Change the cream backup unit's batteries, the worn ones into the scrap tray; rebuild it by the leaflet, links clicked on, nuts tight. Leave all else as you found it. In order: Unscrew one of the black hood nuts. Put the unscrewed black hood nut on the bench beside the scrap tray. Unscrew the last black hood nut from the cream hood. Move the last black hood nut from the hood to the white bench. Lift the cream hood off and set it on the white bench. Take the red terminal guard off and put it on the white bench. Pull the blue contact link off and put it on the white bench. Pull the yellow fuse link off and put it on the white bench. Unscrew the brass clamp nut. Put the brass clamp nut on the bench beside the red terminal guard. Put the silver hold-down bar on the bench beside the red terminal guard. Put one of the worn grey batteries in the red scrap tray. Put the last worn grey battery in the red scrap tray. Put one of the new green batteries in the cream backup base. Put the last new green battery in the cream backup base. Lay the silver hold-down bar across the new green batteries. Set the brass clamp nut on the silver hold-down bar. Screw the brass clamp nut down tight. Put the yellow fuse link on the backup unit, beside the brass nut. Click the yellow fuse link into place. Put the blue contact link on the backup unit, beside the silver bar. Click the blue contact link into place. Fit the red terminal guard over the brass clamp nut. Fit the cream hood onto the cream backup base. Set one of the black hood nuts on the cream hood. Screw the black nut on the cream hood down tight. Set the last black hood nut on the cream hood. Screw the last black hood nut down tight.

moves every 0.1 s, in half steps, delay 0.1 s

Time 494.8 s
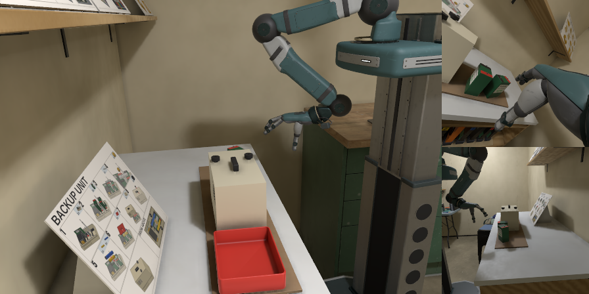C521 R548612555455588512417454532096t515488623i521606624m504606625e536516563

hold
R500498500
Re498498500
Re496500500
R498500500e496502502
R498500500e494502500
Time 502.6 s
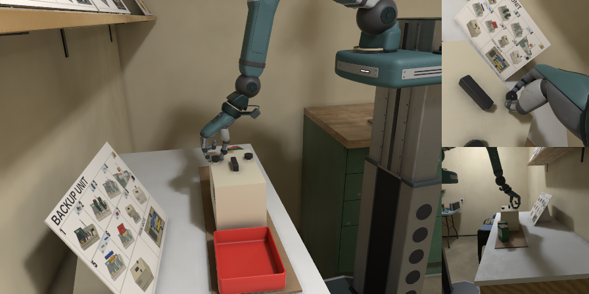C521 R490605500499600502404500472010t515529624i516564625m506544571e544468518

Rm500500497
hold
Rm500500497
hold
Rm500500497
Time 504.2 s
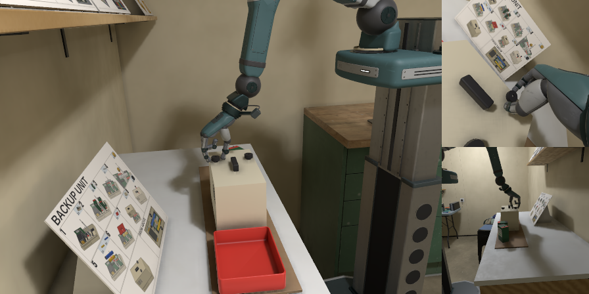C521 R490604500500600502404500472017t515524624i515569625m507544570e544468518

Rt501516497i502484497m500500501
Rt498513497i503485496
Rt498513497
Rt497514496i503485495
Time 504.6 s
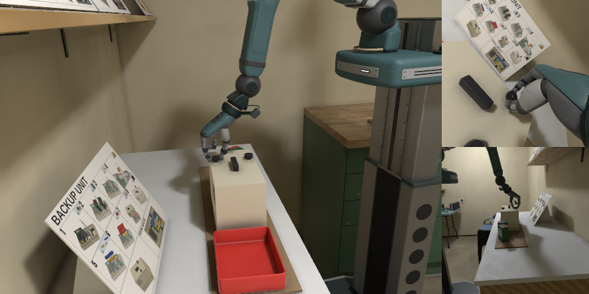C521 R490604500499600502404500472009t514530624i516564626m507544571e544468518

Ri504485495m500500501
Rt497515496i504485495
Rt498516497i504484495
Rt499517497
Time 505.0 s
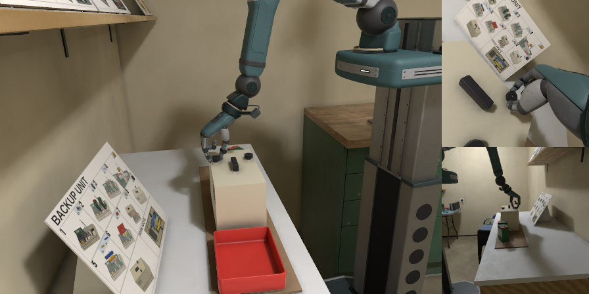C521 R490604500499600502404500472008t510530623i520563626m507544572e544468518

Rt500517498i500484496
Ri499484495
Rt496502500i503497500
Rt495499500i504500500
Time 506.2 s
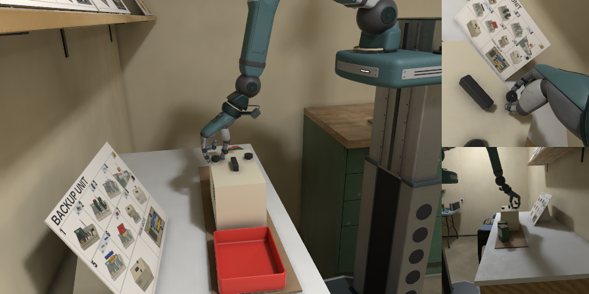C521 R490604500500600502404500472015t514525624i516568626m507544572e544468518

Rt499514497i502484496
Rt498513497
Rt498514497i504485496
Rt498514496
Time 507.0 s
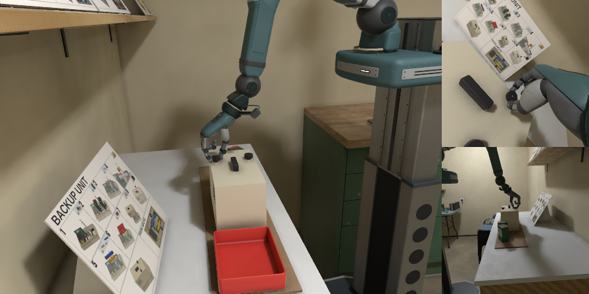C521 R490604500499600502404500472008t509531624i521563626m507544572e544468518

Rt502517497
Rt497503500i503496500
Rt496500500i504499500
Rt495498500i504501500
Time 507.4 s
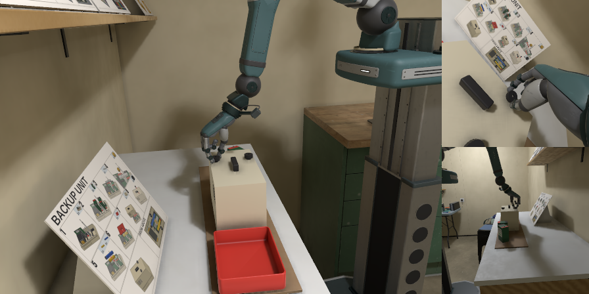C521 R490604500499600502404500472003t503534624i527560626m507544572e544468518

Rt498497500i501503499
Rt504494500i495506500
Rt511492500i489507500
Rt515493500i487506500
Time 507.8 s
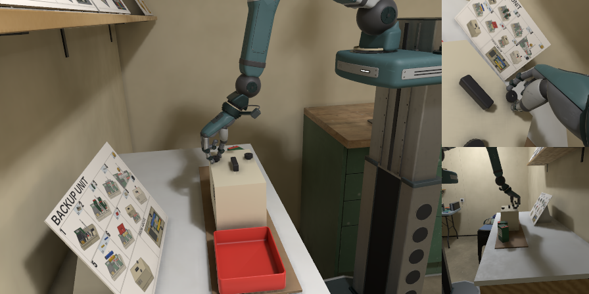C521 R490604500500600502404500472007t500531624i529563626m507544572e544468518

Rt511498499i490501499
Rt506506499i495494499
Rt503513497i500487497
Rt502515497i502484497
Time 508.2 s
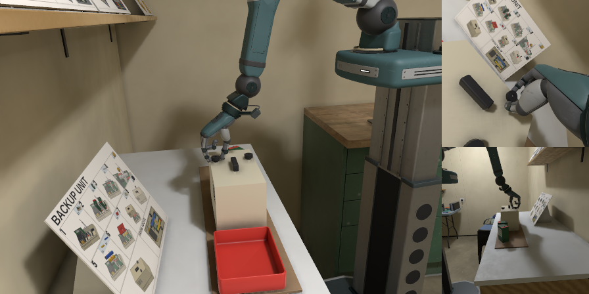C521 R490604500500600502404500472013t514527624i516566625m507544572e544468518

Rt498513497i502485496
Rt498513497i503485496
Rt497514496
Rt498515496i504485495
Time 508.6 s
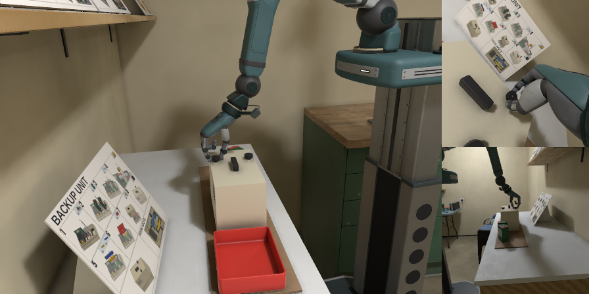C521 R490604500499600502404500472009t513530624i516564626m507544572e544468517

Rt498516496i504484495
Rt498516497
Rt499517497i502484495
Rt501517497i500483495
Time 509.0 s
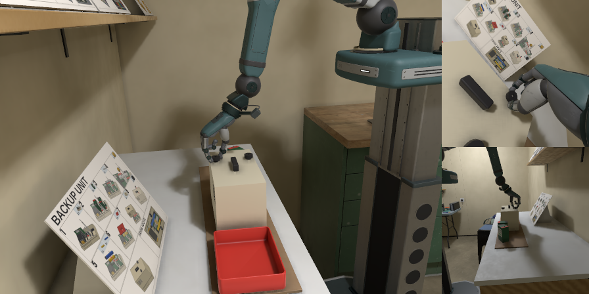C521 R490604500499600502404500472007t508531624i523563626m507544572e544468518

hold
Rt497501500i503498500
Rt495498500i504501500
Rt496497500i503502500
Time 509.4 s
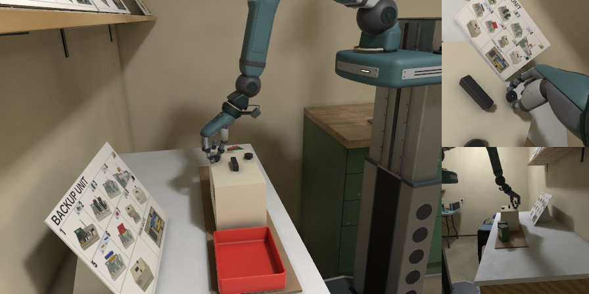C521 R490604500499600502404500472002t502534624i528559626m507544572e544468518

Rt501495500i498505500
Rt509493500i492507500
Rt514493500i487507500
Rt513496500i488503500
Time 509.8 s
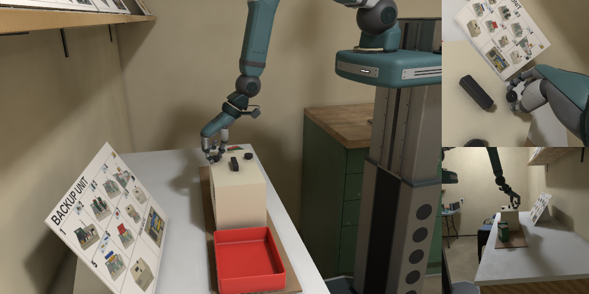C521 R490604500500600502404500472009t502529624i527564626m507544572e544468518

Rt508502499i493497499
Rt504510498i498489498
Rt502515497i501485497
Rt498514497i502485496
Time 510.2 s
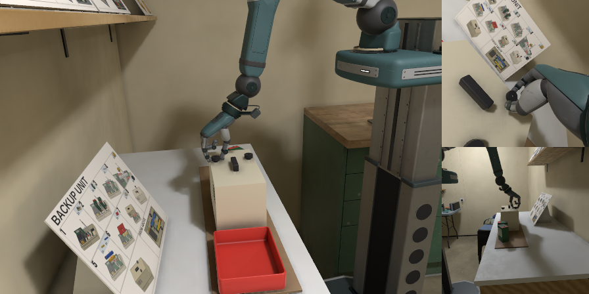C521 R490604500499600502404500472011t515528623i516565625m507544572e544468518

hold
Rt498514497i503485496
Rt498514496i504485495
Rt497515496i504484495
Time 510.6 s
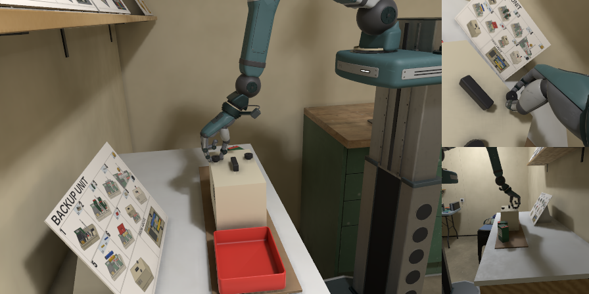C521 R490604500499600502404500472009t513530624i516564626m507544572e544468517

Rt497516497i503484495
Rt498517497i502484495
Rt500517497i501483495
Rt502517497
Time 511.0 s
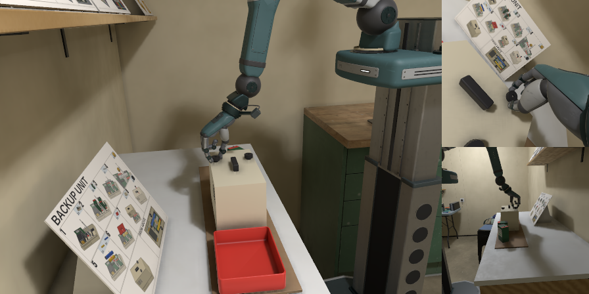C521 R490604500499600502404500472006t506532624i523562626m507544572e544468518

Rt497502500i503496500
Rt496499500i504500500
Rt496498500i504501500
Rt499496500i500503500
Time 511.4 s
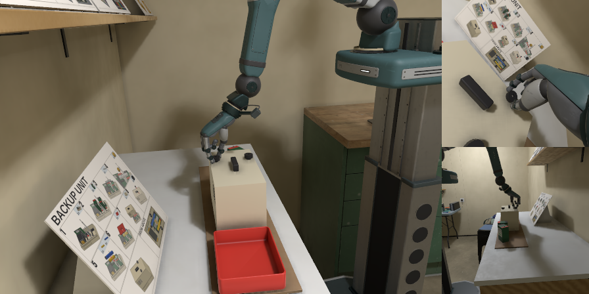C521 R490604500499600502404500472003t501534624i529560626m507544572e544468518

Rt505493500i494506500
Rt512492500i488508500
Rt514494500i487506500
Rt510500499i491500499
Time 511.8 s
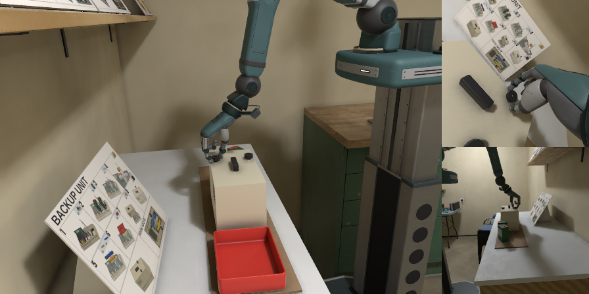C521 R490604500500600502404500472012t505527624i524566626m507544572e544468518

Rt505508498i496492498
Rt502514497i500486497
Rt502515497i502485497
Rt498513497i502485496
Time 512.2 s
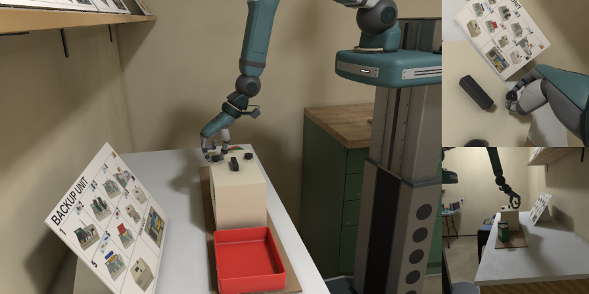C521 R490604500500600502404500472010t514529623i515565625m507544572e544468518

Rt498513497i503485496
Rt498514496i504485495
Rt497515496
Rt498516497i504484495
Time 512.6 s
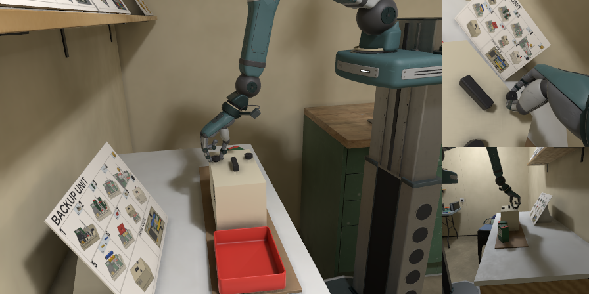C521 R490604500499600502404500472009t512530624i518564626m507544572e544468518

Rt499517497
Rt500517497i502484495
Rt501517497i499483495
hold
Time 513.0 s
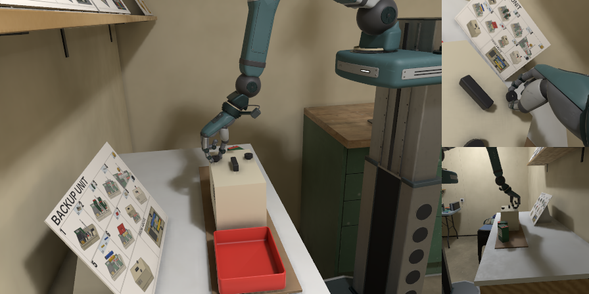C521 R490604500499600502404500472005t506533624i525562626m507544572e544468518

Rt496500500i503498500
Rt495498500i505501500
Rt497497500i503502500
Rt503494500i497506500
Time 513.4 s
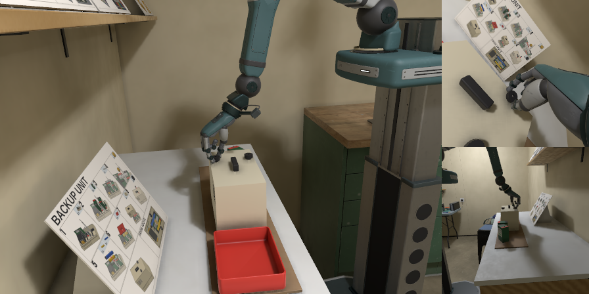C521 R490604500499600502404500472003t500534624i530560626m507544572e544468518

Rt510492500i490508500
Rt514493500i486507500
Rt512497500i489502500
Rt507504499i494495499
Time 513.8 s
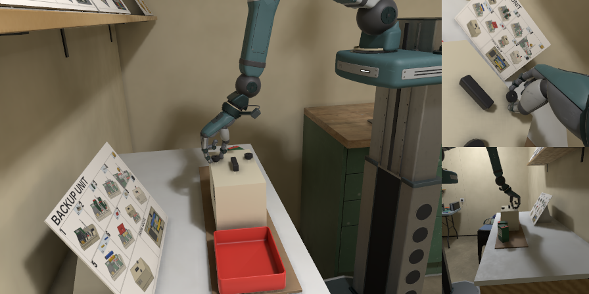C521 R490604500500600502404500472014t508526624i521567626m507544572e544468518

Rt503512497i499487497
Rt502516496i501484496
Rt498514497i502485496
Ri503485496
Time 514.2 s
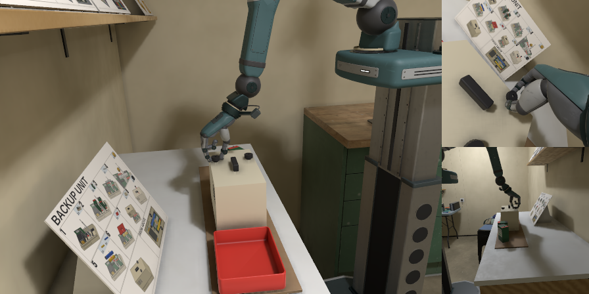C521 R490605500500600502404500472010t515529623i515564625m507544572e544468518

Rt498514497i504485496
Rt497514496i504485495
Rt497515496i504484495
Rt498516496i503484495
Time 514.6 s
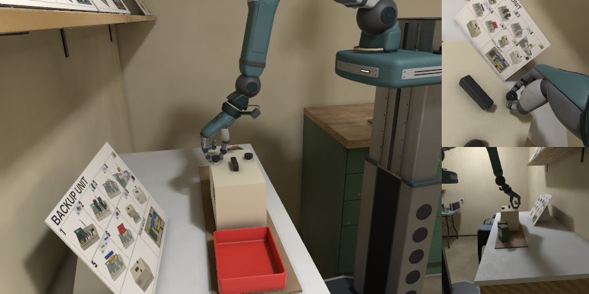C521 R490604500499600502404500472009t512530624i518564626m507544572e544468518

Rt499517497i502483495
Rt501517497i501483495
hold
Rt496502500i503497500
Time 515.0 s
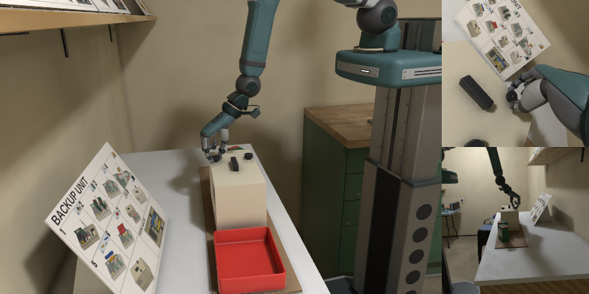C521 R490604500499600502404500472004t505533624i526561626m507544572e544468518

Rt495499500i503501500
Rt496498500i503502500
Rt500496500i499504500
Rt507493500i493506500
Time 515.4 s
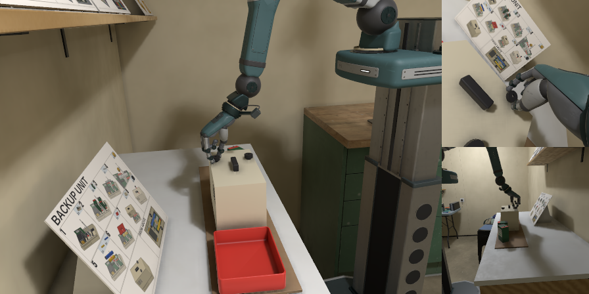C521 R490604500500600502404500472004t499533624i531560626m507544572e544468518

Rt513492500i487507500
Rt514494500i487505500
Rt509500499i492499499
Rt505509498i498490498
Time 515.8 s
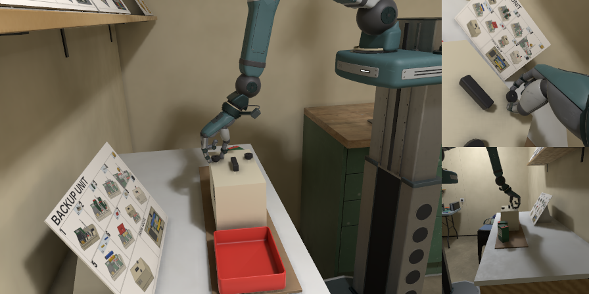C521 R490604500500600502404500472015t511526624i519568626m507544572e544468518

Rt502515497i501485497
Rt499514497i502484496
Rt498514497
Rt498514497i503485496
Rt498514497i504485496
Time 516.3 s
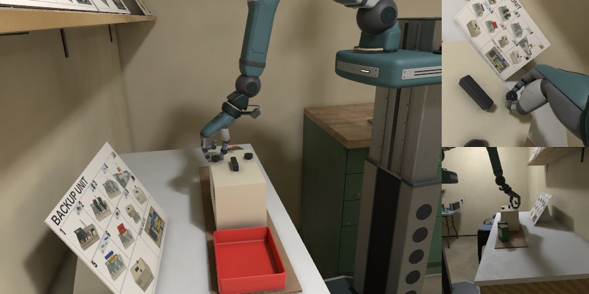C521 R490604500499600502404500472010t513529624i516565626m507544572e544468518

Rt498515496i504484495
Rt498516496i503484495
Rt498517497i502483495
Rt500517497i501483495
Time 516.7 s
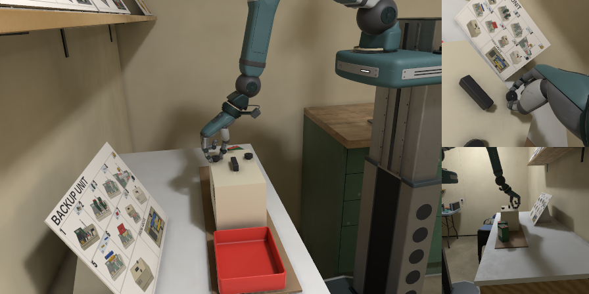C521 R490604500499600502404500472008t509530624i521564626m507544572e544468518

Rt502517497i500483495
Rt497502500i503497500
Rt496499501i503500500
Rt496497501i504502500
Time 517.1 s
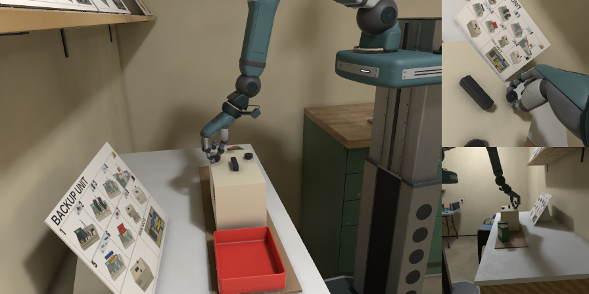C521 R490604500499600502404500472001t502535624i528559626m507544572e544468517

Rt499496500i501503500
Rt505494500i496506500
Rt511492500i489508500
Rt514493500i486506500
